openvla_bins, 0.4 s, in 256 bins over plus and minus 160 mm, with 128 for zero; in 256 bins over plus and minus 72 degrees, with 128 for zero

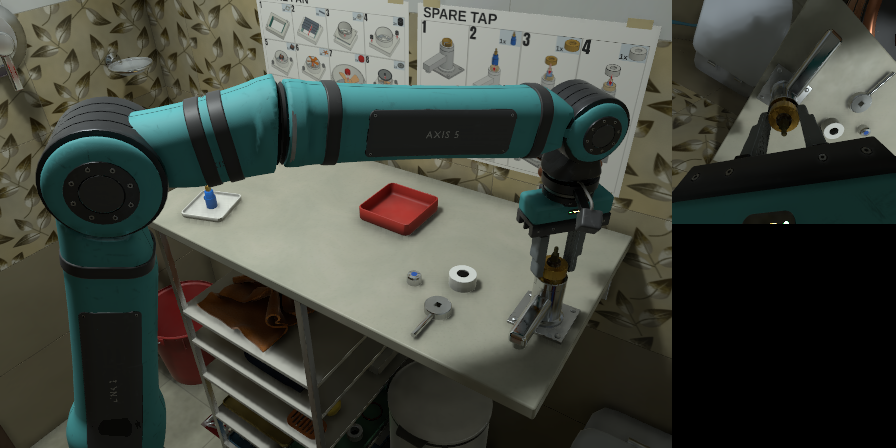R 315 58 804, 7 82 56, -98 16 -11, 39. Camera 629, -7 -82 -56

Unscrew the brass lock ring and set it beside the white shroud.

128 128 128 123 74 91 67
